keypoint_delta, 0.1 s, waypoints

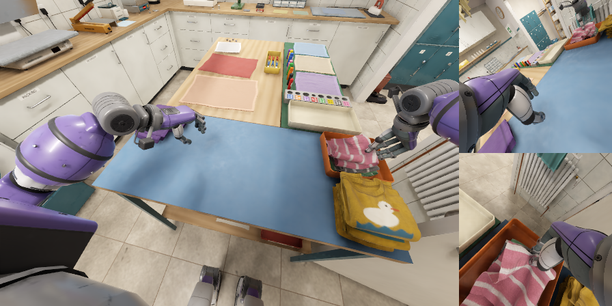R 506 431 330, -32 95 4, 94 32 -12, 0, tips 15 36 124, 22 49 125, 6 48 125, -13 47 122. L -113 367 345, 19 97 18, -71 26 -66, 40, tips 15 -19 124, 21 -74 125, 4 -74 125, -13 -75 122. Base. Camera 500, 0 80 60, 100 0 0

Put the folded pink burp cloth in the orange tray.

R506507499504501499504500499t503525490i497484493m500492496r500501500 L501500501503499502496501496t500500500i500500500m500500500r500500500 B500500500
